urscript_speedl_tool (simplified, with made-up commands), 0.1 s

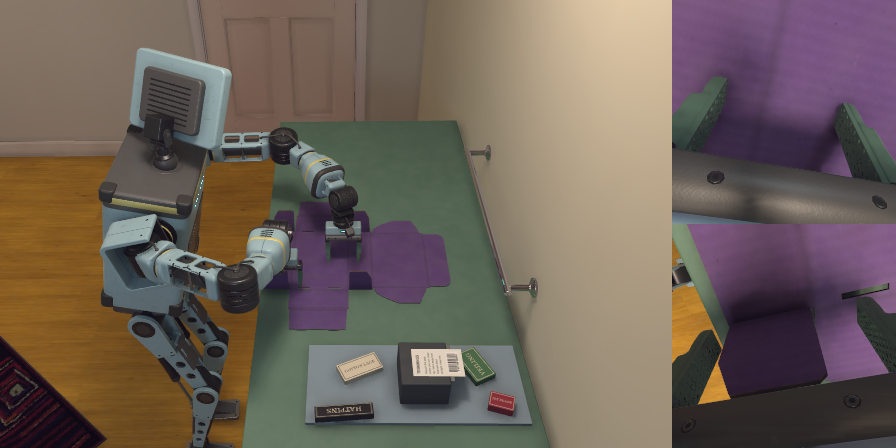R -179 1397 1414, 0 100 7, 100 0 -2, 106. L 13 1418 1540, 0 97 -23, -100 0 0, 84. Base. Camera 1435, -1 64 77, 100 1 0

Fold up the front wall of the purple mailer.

right: speedl(in_tool([0.003, 0.037, -0.024, 0.00, 0.00, 0.00]), a=5)
right: rq_move(10)
left: speedl(in_tool([0.000, 0.000, 0.000, 0.00, 0.00, 0.00]), a=5)
left: rq_move(60)
set_base([0.000, 0.000, 0.00])
